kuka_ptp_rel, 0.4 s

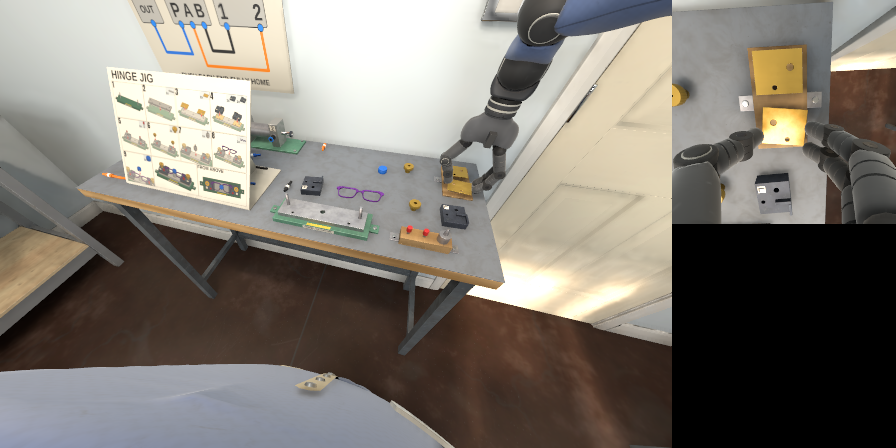R joints 132 25 -127 109 -61 30 -101, 724 -111 43, 0 0 -100, 0 -100 0, 52, tips 0 -38 177, 15 36 178, -15 36 178. Torso joints 462. Base. Camera 129 26 426, 61 25 -75, 38 -93 0

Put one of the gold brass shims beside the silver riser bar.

PTP_REL {A1 -0.79, A2 -0.03, A3 -0.11, A4 0.06, A5 0.31, A6 -0.83, A7 0.16}
GRIP(52.3)
